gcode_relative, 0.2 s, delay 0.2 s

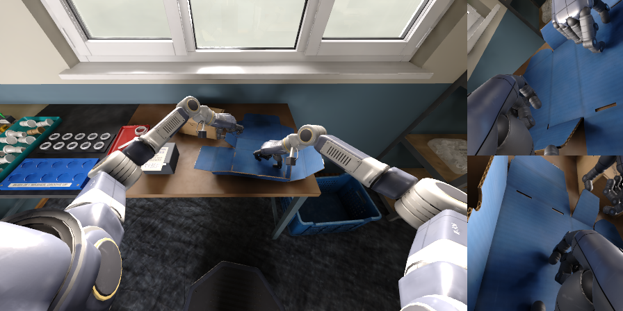R 555 -50 2, 1 0 -100, 33 95 1, 34, tips 15 13 109, 15 80 110, 6 44 74, -10 40 67, -21 39 60. L 648 120 48, 22 -15 -96, -32 92 -22, 33, tips 15 -13 109, 15 -80 110, 6 -44 74, -10 -40 66, -21 -39 60. Base. Head 10 50. Camera 103 15 575, 63 11 -77, 17 -99 0

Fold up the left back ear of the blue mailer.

T1 G91 G1 X0.0 Y-0.4 Z-0.1 A0.0 B0.0 C0.0 S33.2
T2 G91 G1 X1.1 Y-18.4 Z3.5 A-3.0 B2.0 C-1.0 S29.4
M100 (base) -0.1 -0.2 -0.1
